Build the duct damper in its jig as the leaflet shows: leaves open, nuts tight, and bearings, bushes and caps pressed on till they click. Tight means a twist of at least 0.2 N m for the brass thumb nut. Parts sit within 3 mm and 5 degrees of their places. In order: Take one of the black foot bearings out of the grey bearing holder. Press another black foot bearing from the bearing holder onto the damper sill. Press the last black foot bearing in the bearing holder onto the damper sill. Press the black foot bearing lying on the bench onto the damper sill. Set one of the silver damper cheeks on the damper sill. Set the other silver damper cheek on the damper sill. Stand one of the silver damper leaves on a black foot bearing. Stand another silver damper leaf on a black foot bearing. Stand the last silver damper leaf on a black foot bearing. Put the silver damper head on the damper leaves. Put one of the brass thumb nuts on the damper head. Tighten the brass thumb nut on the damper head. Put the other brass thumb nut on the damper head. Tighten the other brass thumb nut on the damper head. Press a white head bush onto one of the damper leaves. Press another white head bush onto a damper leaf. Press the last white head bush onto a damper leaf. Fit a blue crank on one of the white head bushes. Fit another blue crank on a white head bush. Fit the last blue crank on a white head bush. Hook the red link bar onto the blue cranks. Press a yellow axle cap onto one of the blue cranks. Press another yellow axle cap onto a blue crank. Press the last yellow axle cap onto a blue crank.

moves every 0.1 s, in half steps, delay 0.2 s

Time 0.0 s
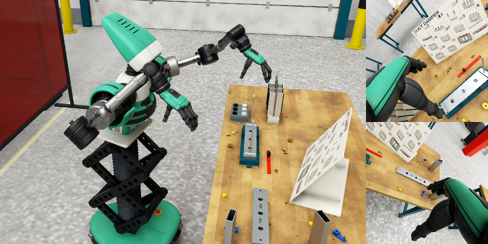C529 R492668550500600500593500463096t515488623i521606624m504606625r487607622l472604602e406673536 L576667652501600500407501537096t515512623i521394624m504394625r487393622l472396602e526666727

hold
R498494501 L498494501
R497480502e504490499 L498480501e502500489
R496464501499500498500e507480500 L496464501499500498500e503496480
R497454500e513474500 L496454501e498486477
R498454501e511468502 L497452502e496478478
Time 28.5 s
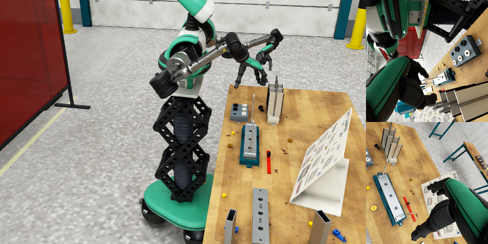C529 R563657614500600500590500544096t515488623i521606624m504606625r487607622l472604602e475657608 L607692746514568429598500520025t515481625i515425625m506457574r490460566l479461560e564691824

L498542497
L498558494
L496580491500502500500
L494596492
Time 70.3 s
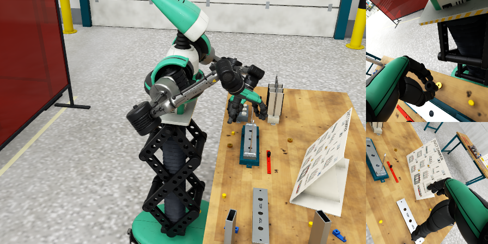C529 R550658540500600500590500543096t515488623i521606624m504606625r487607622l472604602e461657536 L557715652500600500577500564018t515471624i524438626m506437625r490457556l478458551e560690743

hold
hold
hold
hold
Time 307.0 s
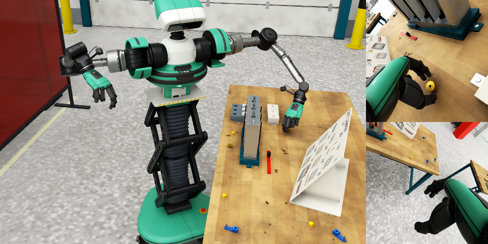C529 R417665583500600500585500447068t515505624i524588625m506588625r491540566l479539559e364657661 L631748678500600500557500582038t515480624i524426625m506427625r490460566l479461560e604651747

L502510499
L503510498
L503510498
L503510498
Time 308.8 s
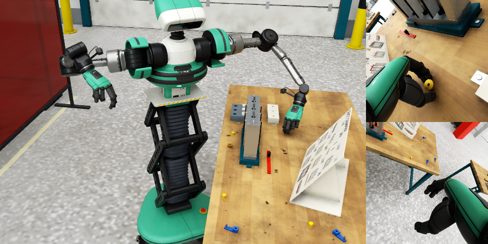C529 R417665583500600500585500447068t515505624i524588625m506588625r491540566l479539559e364657661 L631750677501600500557500582022t515473625i524436626m506436625r490460566l479461560e605652745

Lt500497499i500501499m500501499
Lt500492498i499502499m500502499r500500499l500500499
Lt501488497i499504499m500504498r500500497l500500497
Lt501487497i499505499m500505498l501500497
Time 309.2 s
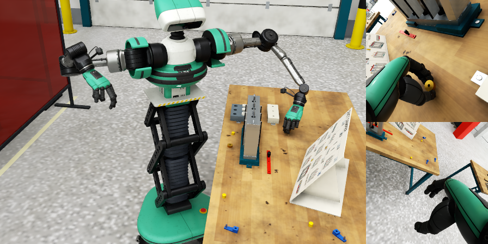C529 R417665583500600500585500447068t515505624i524588625m506588625r491540566l479539559e364657661 L631750677501600500557500582020t515473625i524438625m506438625r490460566l479461560e605652745

Li499506498r500500497
Lt501487497i499507498m500507498r500500497l501499498
Lr500500497l500500498
Lr500500497l500500498
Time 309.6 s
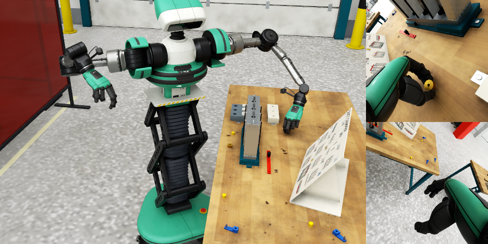C529 R417665583500600500585500447068t515505624i524588625m506588625r491540566l479539559e364657661 L631750677501600500557500582018t515471625i524438625m506438625r490460563l479461557e605652745

Lr500500497l500500498
L500500500
Li499506498r500499498l500499498
Lt501488497i499505499m500505498r500499498l500499498
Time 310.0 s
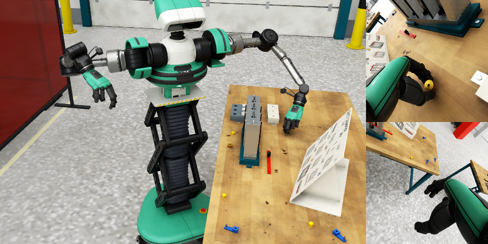C529 R417665583500600500585500447068t515505624i524588625m506588625r491540566l479539559e364657661 L631750677501600500557500582018t515472625i524439626m506438626r490460559l479460554e605652745

Lt501490498i499504499
Lr499499499l500499499
Lr499498499
Lt501490497
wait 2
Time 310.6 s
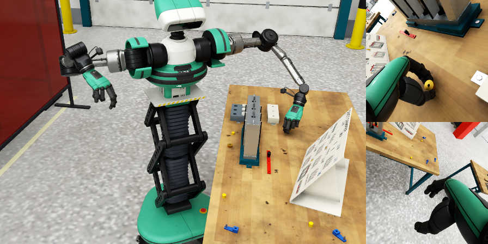C529 R417665583500600500585500447068t515505624i524588625m506588625r491540566l479539559e364657661 L631750677501600500557500582019t515472625i524439626m507438626r490458556l478458551e605652745

hold
L500492500
L500484500
L498466497
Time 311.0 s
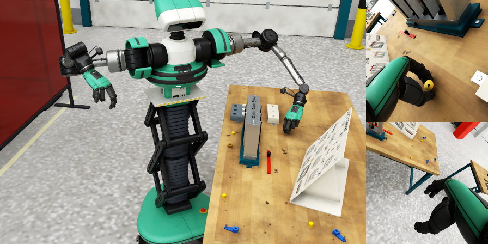C529 R417665583500600500585500447068t515505624i524588625m506588625r491540566l479539559e364657661 L631750677500600500557500582019t515472624i524439626m507438626r490458556l478458551e605652746

L495450494501496502500
L489432486501492502500
L482416479500486500500
L472406469500480500500
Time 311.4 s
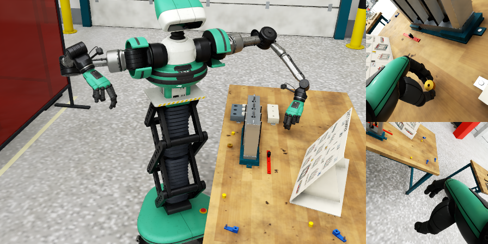C529 R417665583500600500585500447068t515505624i524588625m506588625r491540566l479539559e364657660 L630737675500600500554500584019t515472624i524439626m507438626r490458556l478458551e603649750

L467400462501474502500
L463398458501472502500
L462396456500472500500
L462396456500472500500t501488497i499505498
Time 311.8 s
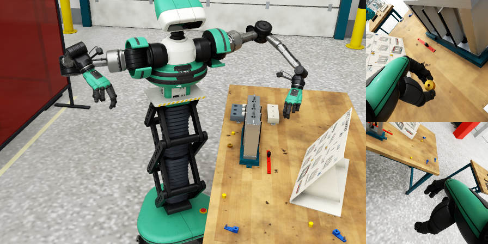C529 R417665583500600500585500447068t515505624i524588625m506588625r491540566l479539559e364657660 L624719668500600500539499592019t515472624i524439626m507438626r490458556l478458551e597642757

L462396456498470501500t501487497i499506498m499506497
L460398457500470503500
L460400457501472502500
L458408451501472502500
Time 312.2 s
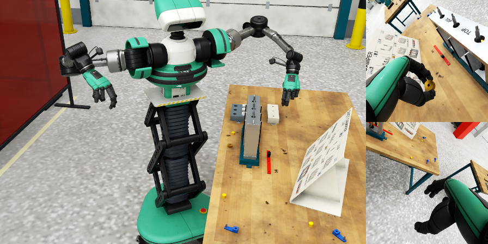C529 R417665583500600500585500447068t515505624i524588625m506588625r491540566l479539559e364657660 L615696659500600500519500598018t515472625i524439626m506438625r490458556l478458551e594636760

L455420446498470501500
L446440438498470501500
L438460431501472502500
L431480425501474502500
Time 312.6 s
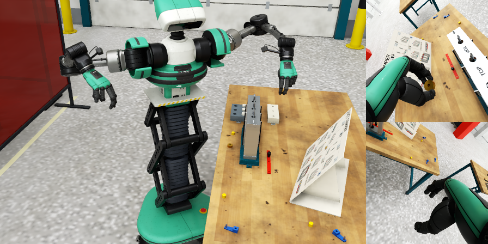C529 R417665584500600500585500447068t515505624i524588625m506588625r491540566l479539559e364657660 L605679648500600500498500600018t515472625i524439626m506438625r490458556l478458551e597635755

L427492420500472500500
L427498417500472500500e557626357
L428500414500472500500e534620336
L426502415499472498500
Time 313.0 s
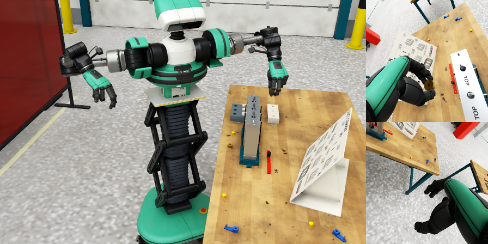C529 R417665583500600500584500447068t515505624i524588625m506588625r491540566l479539559e364657661 L591677631499600501478499597018t515472625i524439626m506438625r490458556l478458551e610653732

L427512423500472497500
L437528437500474497500
L454546452502476499500
L472556473500482500500
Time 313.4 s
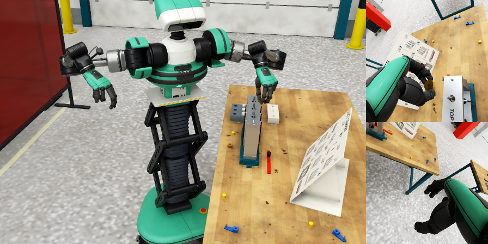C529 R417665583500600500585500447068t515505624i524588625m506588625r491540566l479539559e364657661 L575681613499600500456500590018t515472625i524439626m506438625r490458556l478458551e609668701

L489558488500488500500t501489497i499505498m500505498r500499499l500500499
L498546497499492498500t501490498
L498532501i500504499
L498514501l501500500
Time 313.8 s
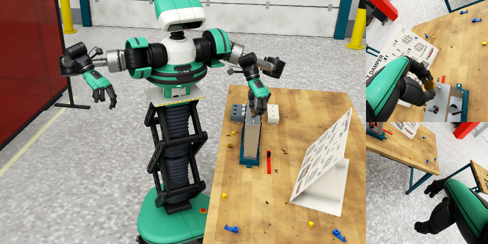C529 R417665583500600500585500447068t515505624i524588625m506588625r491540566l479539559e364657661 L573691610499600500449500586018t515472625i524439625m506438625r490457556l478458551e607673697

Lr500500501
L500500500
hold
hold
L500500500
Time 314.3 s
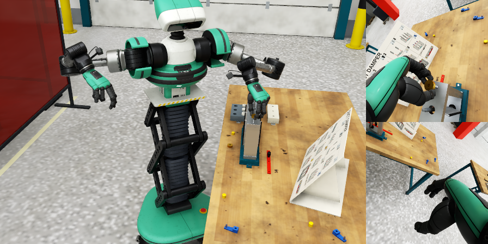C529 R417665583500600500585500447068t515505624i524588625m506588625r491540566l479539559e364657661 L572693610500600500448500586018t515472625i524438626m506438625r490457556l478458551e607674698

L497502500
L494504499497500500500
L494506499
L497506500
L502506499
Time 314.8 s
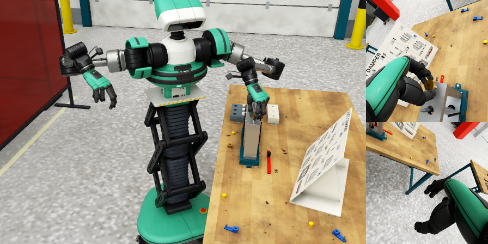C529 R417665583500600500585500447068t515505624i524588625m506588625r491540566l479539559e364657661 L572694610500600499448501586018t515472625i524439626m506438625r490457556l478458551e606674698

L502506499
L503506500
L500506500
L500508500
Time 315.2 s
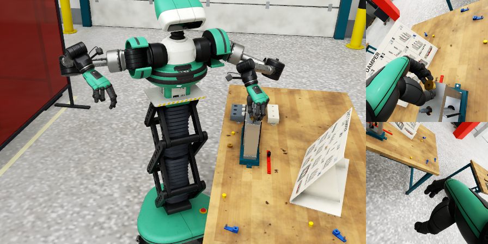C529 R417665583500600500585500447068t515505624i524588625m506588625r491540566l479539559e364657661 L572695610500600499448501586018t515472625i524439626m506438625r490457556l478458551e606675698

L500508500
L500506500
L500506500
hold
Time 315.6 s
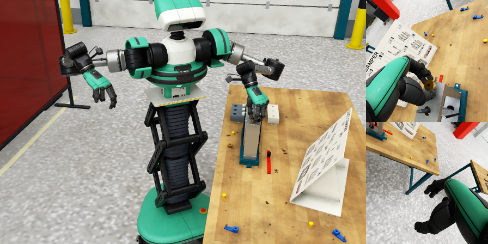C529 R417665583500600500585500447068t515505624i524588625m506588625r491540566l479539559e364657661 L572697610500600499448501586018t515472625i524438626m506438625r490457556l478458551e606675699

hold
L500500500500526500500
L500502500500558500500t500489497i499505498
L500500503498586501500t500487496i499506498
